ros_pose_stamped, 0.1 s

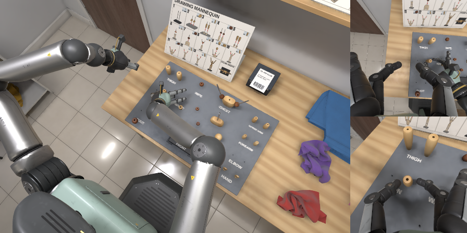R 615 211 64, 61 34 -72, 49 -87 0, 33, tips 0 -26 145, 23 102 129, 0 25 146, -23 102 129. L 595 342 263, 50 0 -86, -1 -100 0, 30, tips 0 25 145, 23 -102 129, 0 -23 147, -23 -103 129. Base. Camera 304 -163 1049, 22 25 -94, 55 -83 -9
right_pose: {position: {x: 0.6151, y: 0.2111, z: 0.0643}, orientation: {x: -0.896, y: -0.235, z: -0.364, w: 0.096}}
right_gripper: {position: 0.0333}
right_thumb: {thumb_x: 0.0000, thumb_y: -0.0263, thumb_z: 0.1445}
right_index: {index_x: 0.0230, index_y: 0.1025, index_z: 0.1293}
right_middle: {middle_x: 0.0000, middle_y: 0.0248, middle_z: 0.1464}
right_ring: {ring_x: -0.0230, ring_y: 0.1025, ring_z: 0.1293}
left_pose: {position: {x: 0.5947, y: 0.3424, z: 0.2635}, orientation: {x: -0.966, y: 0.003, z: -0.260, w: 0.000}}
left_gripper: {position: 0.0303}
left_thumb: {thumb_x: 0.0000, thumb_y: 0.0250, thumb_z: 0.1451}
left_index: {index_x: 0.0230, index_y: -0.1023, index_z: 0.1294}
left_middle: {middle_x: 0.0000, middle_y: -0.0230, middle_z: 0.1470}
left_ring: {ring_x: -0.0230, ring_y: -0.1026, ring_z: 0.1292}
base: {forward: 0.0000, left: 0.0000, turn_left: 0.000}

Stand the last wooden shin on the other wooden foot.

right_pose: {position: {x: 0.6167, y: 0.2119, z: 0.0618}, orientation: {x: -0.896, y: -0.235, z: -0.364, w: 0.097}}
right_thumb: {thumb_x: 0.0000, thumb_y: -0.0259, thumb_z: 0.1445}
right_index: {index_x: 0.0230, index_y: 0.1026, index_z: 0.1295}
right_middle: {middle_x: 0.0000, middle_y: 0.0243, middle_z: 0.1463}
right_ring: {ring_x: -0.0230, ring_y: 0.1028, ring_z: 0.1286}
left_pose: {position: {x: 0.5946, y: 0.3421, z: 0.2635}, orientation: {x: -0.966, y: 0.003, z: -0.260, w: 0.000}}
left_gripper: {position: 0.0305}
left_thumb: {thumb_x: 0.0000, thumb_y: 0.0250, thumb_z: 0.1450}
left_index: {index_x: 0.0230, index_y: -0.1030, index_z: 0.1295}
left_middle: {middle_x: 0.0000, middle_y: -0.0229, middle_z: 0.1470}
left_ring: {ring_x: -0.0230, ring_y: -0.1024, ring_z: 0.1296}
base: {forward: 0.0002, left: 0.0000, turn_left: 0.000}
